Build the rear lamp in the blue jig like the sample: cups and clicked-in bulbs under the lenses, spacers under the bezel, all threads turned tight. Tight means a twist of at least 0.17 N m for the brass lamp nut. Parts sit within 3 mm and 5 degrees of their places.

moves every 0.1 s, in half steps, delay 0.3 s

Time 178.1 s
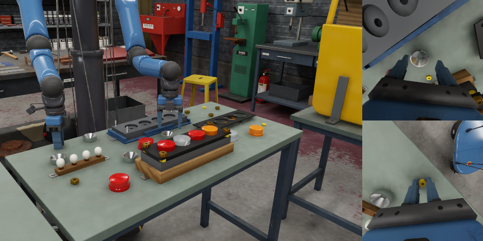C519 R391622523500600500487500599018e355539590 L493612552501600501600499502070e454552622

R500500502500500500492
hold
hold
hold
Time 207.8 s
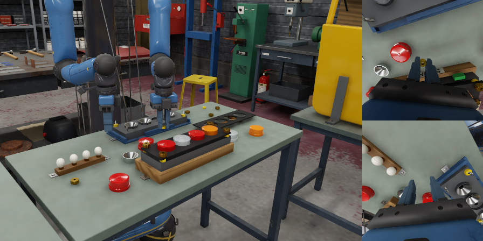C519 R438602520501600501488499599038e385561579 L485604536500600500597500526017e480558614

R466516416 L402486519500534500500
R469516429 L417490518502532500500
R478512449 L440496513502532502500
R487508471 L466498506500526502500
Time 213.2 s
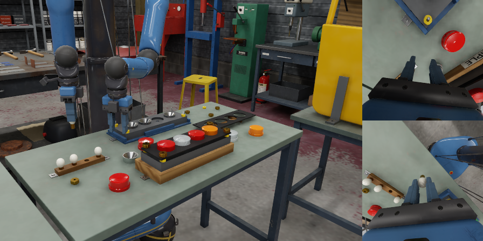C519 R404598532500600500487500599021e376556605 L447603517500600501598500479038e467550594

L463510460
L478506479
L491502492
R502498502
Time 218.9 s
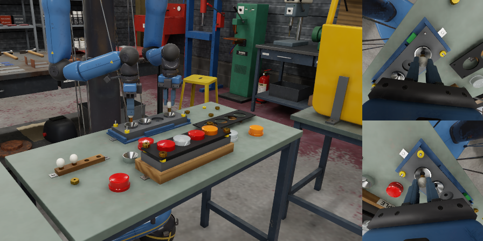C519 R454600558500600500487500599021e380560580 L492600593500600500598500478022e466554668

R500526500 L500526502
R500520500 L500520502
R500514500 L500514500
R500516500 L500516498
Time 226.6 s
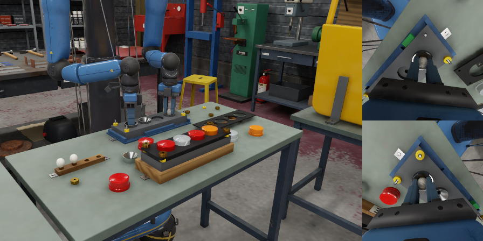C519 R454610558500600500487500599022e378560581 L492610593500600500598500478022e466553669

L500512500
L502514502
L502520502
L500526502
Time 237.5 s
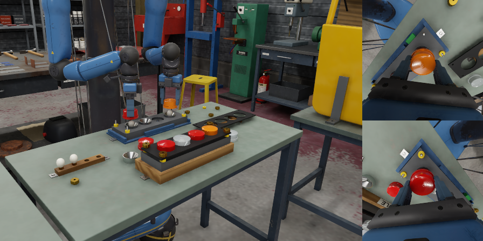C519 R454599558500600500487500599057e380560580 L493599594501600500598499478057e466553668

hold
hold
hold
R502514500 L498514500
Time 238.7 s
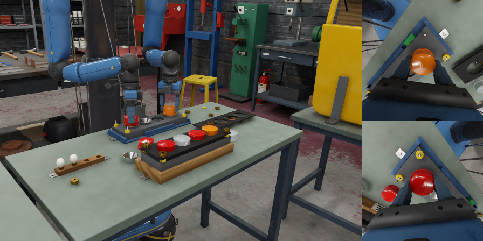C519 R454607559500600501487499599057e378560580 L493608594500600500598500478057e466553669

L500502500
R500500500
hold
R500500500500500500511 L500502500500500500511
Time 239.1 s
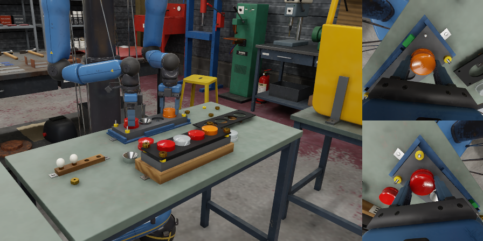C519 R454610559500600501487499599057e378560580 L493610593500600500598500478057e466553669

hold
hold
hold
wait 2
R500496500 L500496500
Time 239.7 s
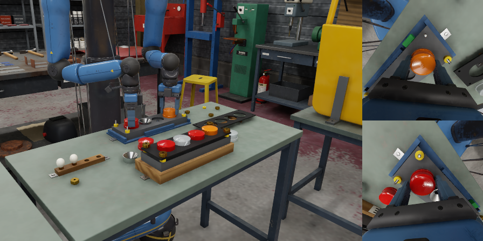C519 R454610559500600501487499599068e378560580 L493610593500600500598500478058e466553669

R500484500 L500482500
R498466498 L498466498
R497444483 L492444490
R495430464500500500470 L482430478
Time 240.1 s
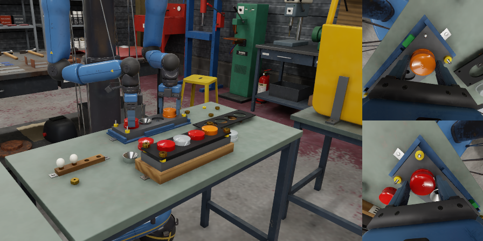C519 R454610558500600501487499599068e378560580 L493610593500600500598500478068e466553669

R490446439 L466444455
R484472415 L452468433
R478490404 L448486424
R475498401 L449496420
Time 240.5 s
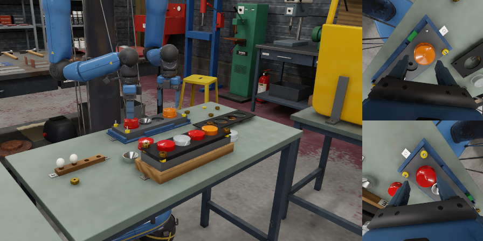C519 R454598555500600501487499599068e381560580 L491599591501600500598499478068e469554667

R468502404 L451502419
R464502405 L453502417
R461504409 L458504416
R457510410 L462506413
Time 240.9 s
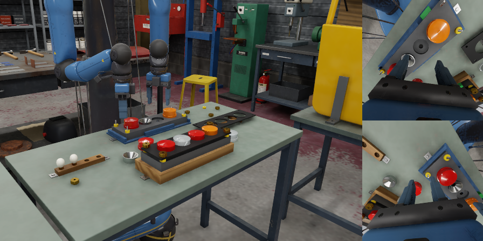C519 R449595535500600501487499599038e387561578 L480595575501600500598499478068e478559652

R452514411498500502500 L467508412
R448516414 L470512413
R445518418 L475516411
R442520421 L479520412
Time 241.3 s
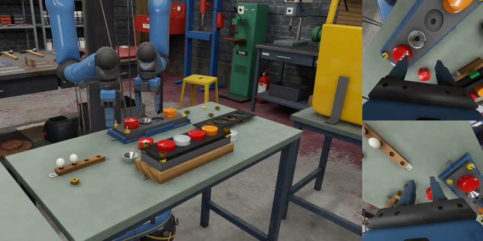C519 R440596514500600501487499599038e391560572 L470596556501600500598499478068e478561632

R438524424 L483522411
R435526428 L485526411
R434526432 L489528410
R437528438 L493528411
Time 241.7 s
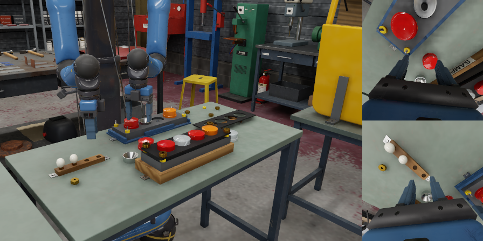C519 R428599496500600501487499599038e393559565 L464599536501600501598500478068e475558613

R452522454 L499530414
R469514471 L500530418
R484508489 L502524437
L503516462
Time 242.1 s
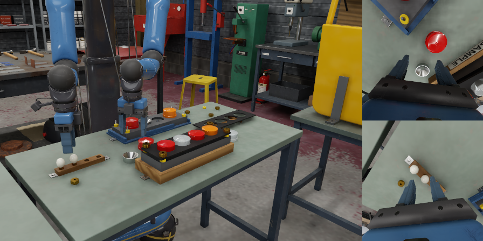C519 R414605481500600501487499599038e392558556 L461606516500600501598500478068e472551595

L504508482
L501502496
hold
hold
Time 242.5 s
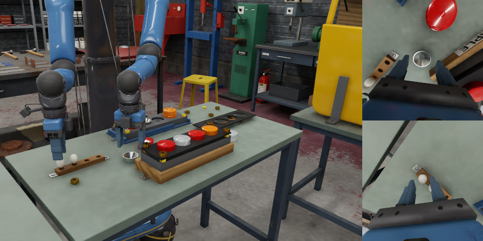C519 R409607477500600501487499599038e392557554 L462611502500600501598500478068e471542581

hold
R500510498 L498516500
R502520498 L496530499
R502522500 L496532499
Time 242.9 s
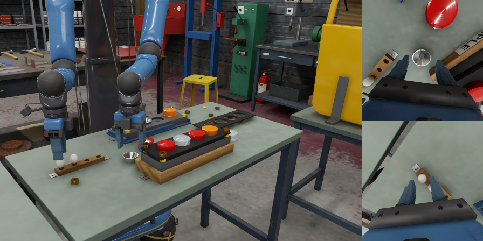C519 R410607477500600500487500599038e392557554 L462611502500600500598500478068e471542580

R500520500 L498528500
R500514500 L500518500
R500506500500500500477 L500508500500500500479
R500502502 L500504500
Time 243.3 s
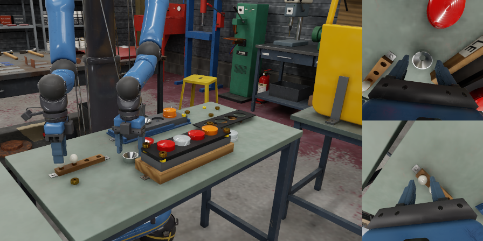C519 R410611477500600500487500599038e392557554 L461617501500600500598500478068e471541579

hold
R500500500
hold
hold
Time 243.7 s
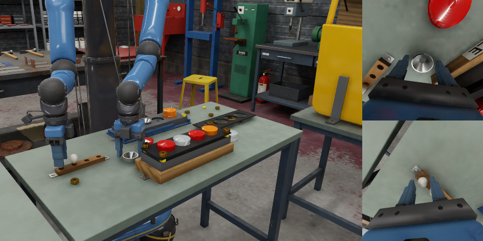C519 R410613477500600500487500599038e392557554 L461620501500600500598500478068e471540578

hold
L500500500500500500493
R500500500500500500490 L500500500500500500504
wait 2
R500484500 L500484502
R500466502 L501466506
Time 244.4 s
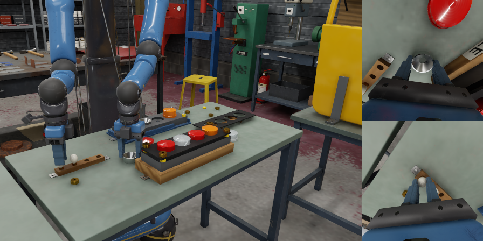C519 R410613477500600501487499599022e392557554 L461620501500600500598500478052e471540578

R503442515 L507450528
R506426532 L513440556
R513432560 L519454581
R518452585 L523474598
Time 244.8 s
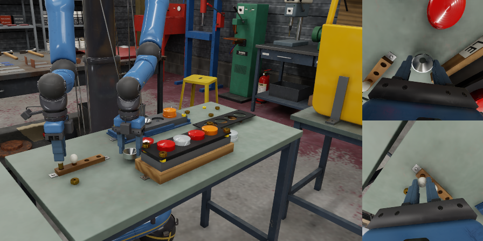C519 R410608477500600500487500599021e392557554 L461615502500600500598500478052e471542580

R525476599 L526486605
R531494602 L526488607
R537500599 L524490607
R544500596 L524492605
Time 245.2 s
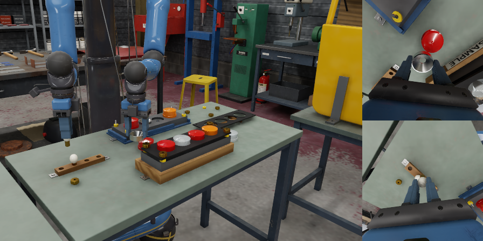C519 R413595491500600500487500599021e391559562 L466606521500600499598500478052e474552597

R549502593 L526494605
R555502591 L526494607
R562500588 L524496605500500500500
R567500585 L524498605
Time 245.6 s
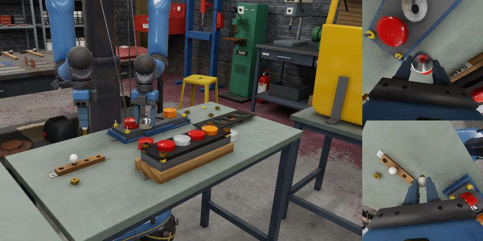C519 R422594513499600500487500599021e386561578 L471604544500600499598500478052e477559620

R568502577 L525498601
R570502569 L522500594
R555504552 L516502573
R537506532 L511502547
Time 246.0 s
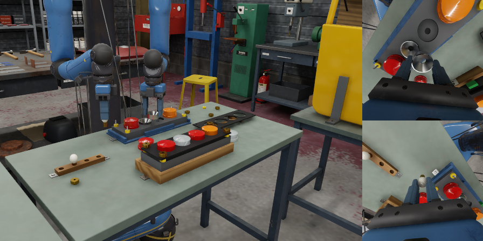C519 R436594532499600500487500599021e381560584 L477603568500600499598500478052e478560643

R520504514 L506500522
hold
R500500500
hold
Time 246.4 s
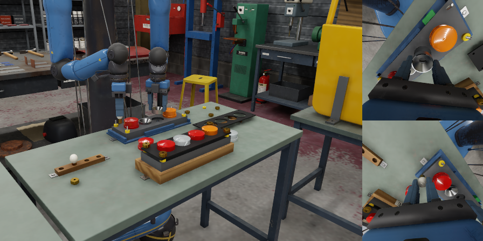C519 R446595542500600500487500599021e381560581 L480603582500600499598500478052e477557660

hold
hold
hold
L500514500
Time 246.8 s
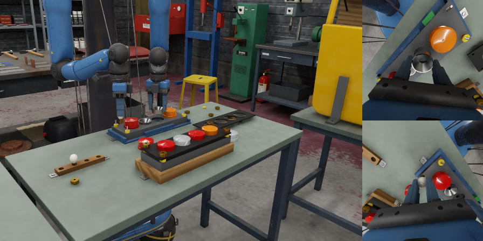C519 R447595542500600501487499599021e381560581 L480603582500600500598500478052e477557661

L498526500
L498530500
L500530500
L500522502
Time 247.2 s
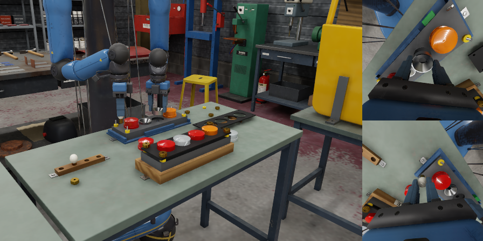C519 R447595542500600500487500599021e381560581 L480605582500600500598500478052e477557661

L500514502
L500514500
L500516500
L500510500
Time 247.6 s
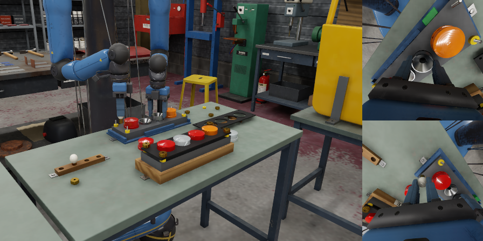C519 R447595542500600500487499599021e381560581 L480611582500600500598500478052e477556662

hold
hold
L500500500500500500511
hold
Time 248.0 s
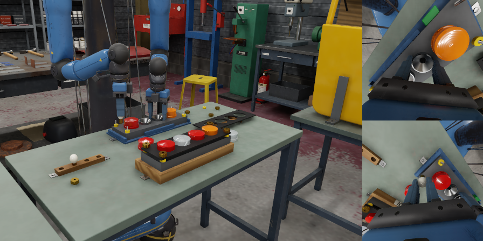C519 R447595542500600500487500599021e381560581 L480613582500600500598500478052e477556662

hold
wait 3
L500490500
L500476500
L509458498
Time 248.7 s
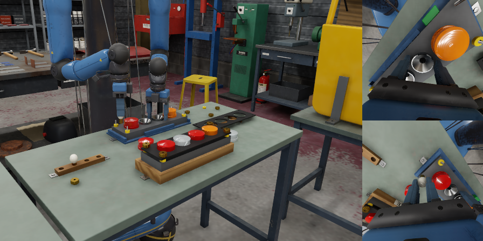C519 R447595542500600500487499599021e381560581 L480613582500600500598500478063e477556662

L524440493
L546448483500500500513
L571476473
L586500468
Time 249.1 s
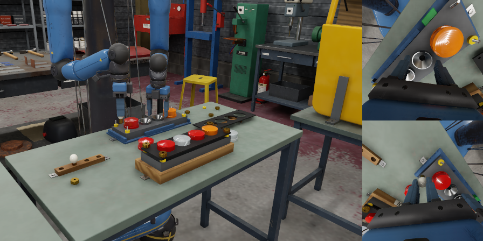C519 R447595542500600500487500599021e381560581 L481608582500600499598500478063e477557661

L590508467
L592508467
L592510467
R505498507 L590512467
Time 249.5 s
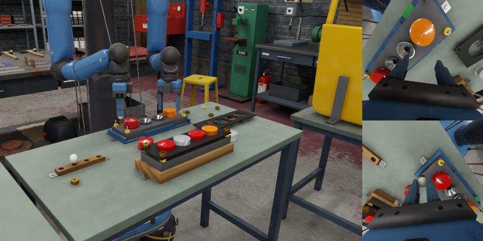C519 R447595542500600500487500599021e381560581 L495601577500600499598500478074e473559652

R513496519 L590512467
R528496536 L590512467
R542498555 L590514467
R548500567 L590516467
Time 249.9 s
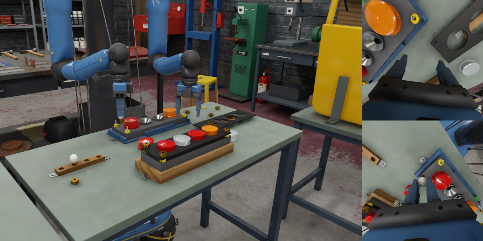C519 R447595543500600500487500599021e381560581 L515604569500600500598500478076e476561637

R551498569 L590516467
R551502569 L588516469
R548510569 L586516468
R538518554 L573514474
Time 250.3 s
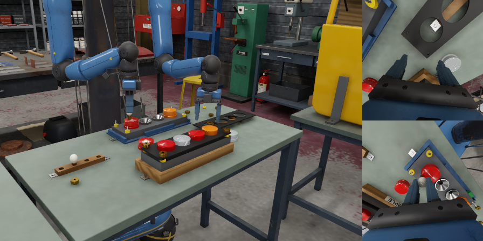C519 R455595554499600500487500599021e384561579 L535607562500600500598500478076e486560624

R526524534 L551512482
R513520517 L529506489
R503508507 L509500496
hold
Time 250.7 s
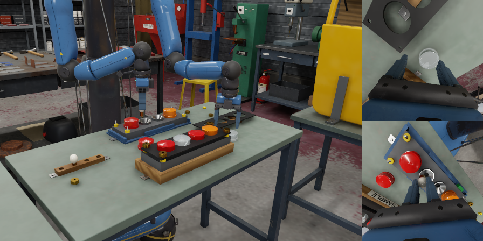C519 R465597568499600500487500599021e390561578 L554611555500600500598500478076e499556613

R498500500 L498500500
hold
hold
hold
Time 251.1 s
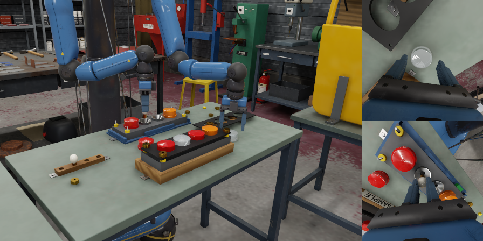C519 R467600570500600500487499599021e390560578 L558611554500600500598500478076e501554611

hold
hold
R500510502 L496514499
R502522502 L495528497
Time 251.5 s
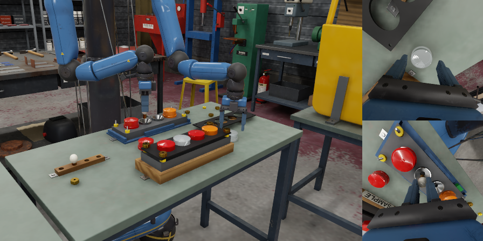C519 R467600570500600500487499599021e390560578 L558612554500600500598500478076e501554611

R502528500 L496530497
R500526500 L500526500
R500520500 L500516500
R500516500 L500508500500500500476
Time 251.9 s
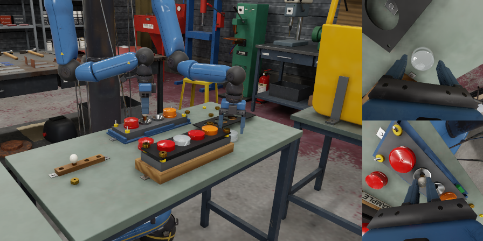C519 R467603570500600500487500599021e390561578 L557616553500600500598500478076e501554611

R500516500 L500504500
R500518500
R500512500 L500500500
hold
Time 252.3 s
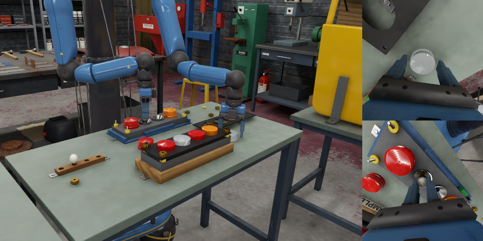C519 R467608570500600500487499599021e389561578 L557619553500600500598500478075e501554611

hold
L500500500500500500492
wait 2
R500510500
R500520500
R500524500
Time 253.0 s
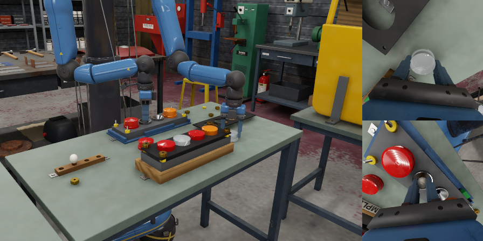C519 R467610570500600500487500599021e388561578 L557619553500600500598500478057e501554611

R500532502 L500500500
R498534502
hold
R498526500
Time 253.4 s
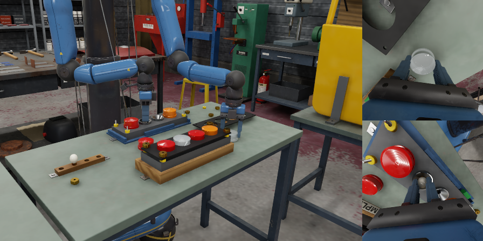C519 R467610570500600500487500599021e389560578 L557619553500600500598500478057e501554611

R498516502
R498506502
R498496502
R500494502
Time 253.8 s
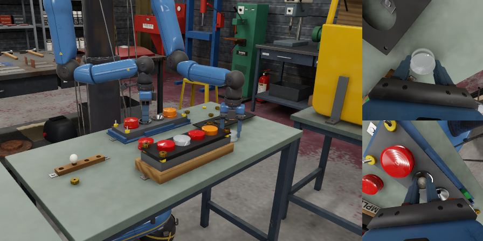C519 R467610570500600500487500599021e389560578 L557619554500600500598500478057e501554611

hold
hold
hold
R500496500
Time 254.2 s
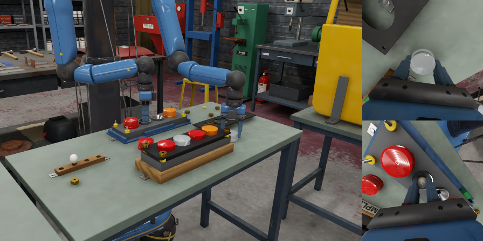C519 R467610570500600500487500599021e388561578 L557619553500600500598500478057e501554611

hold
R500498500
R500500500500500500514
hold
hold
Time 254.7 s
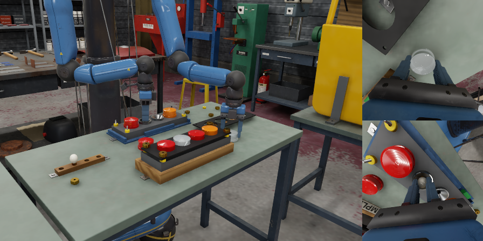C519 R467610570500600500487500599021e388561578 L557619553500600500598500478057e501554611

hold
hold
hold
hold
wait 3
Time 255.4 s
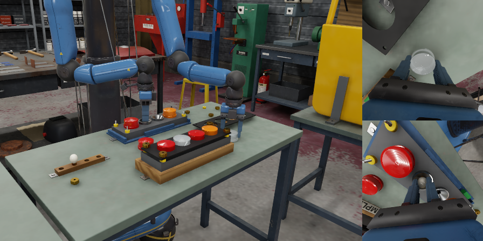C519 R467610570500600500487500599021e389561578 L557619553500600500598500478057e501554611

R500498500 L500498500
R500486500 L498484502
R497470495 L494466501
R483460474 L475450505
R469458451500500500503 L451442511
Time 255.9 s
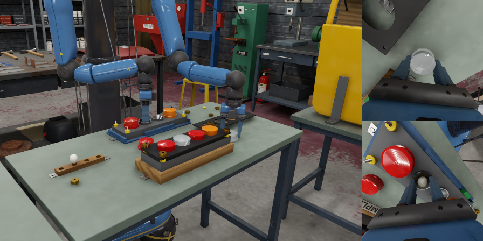C519 R467610570500600500487500599035e389561578 L557619553500600500598500478057e501554611

R459474431 L430456515
R451492419 L416472514
R450502415 L411484515
R452502415 L411488517
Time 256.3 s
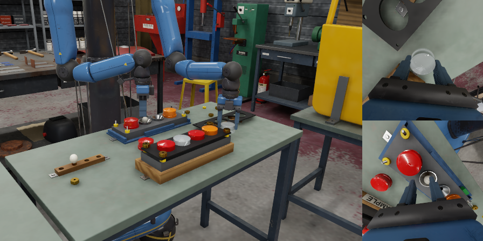C519 R464602564500600500487499599035e387561578 L552609555500600499598499478057e497556614

R452502415 L411488517
R452504415 L413488517
R450506415 L411490517
R450506413 L411492517
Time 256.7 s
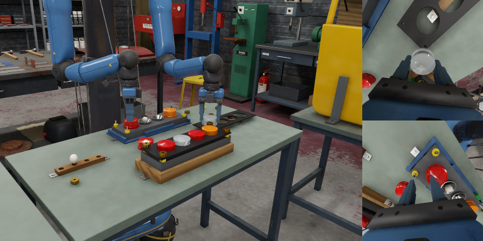C519 R453601546500600501487499599038e383561579 L532604558501600500598499478057e487559623

R450506413 L411492515
R452508415 L411492515
R452508415 L411494517
R452510415 L411496517
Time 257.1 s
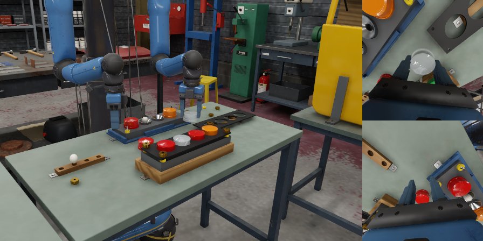C519 R442602527500600501487499599038e385561579 L513602562501600500598499478057e479561633

R452510413 L411496517
R452510413 L411496515
R452510415 L411496515
R455512420 L414498513
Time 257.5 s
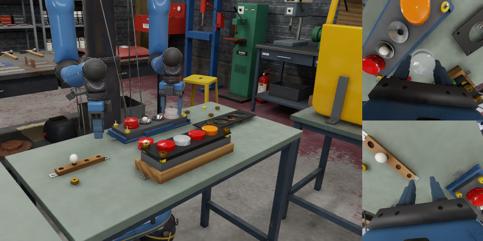C519 R431604508500600501487499599038e389560574 L493600565501600500598499478057e476560642

R465510438 L433498511
R477506461 L456500508
R489502482 L479500504500498502500
hold
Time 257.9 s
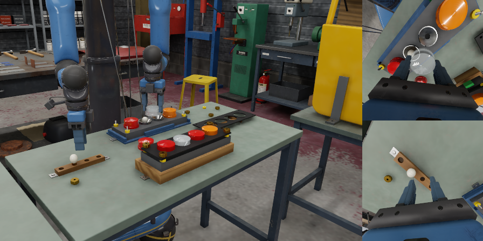C519 R421606490500600501487499599038e392559563 L473599569501600500598499478057e479560647

hold
hold
hold
hold
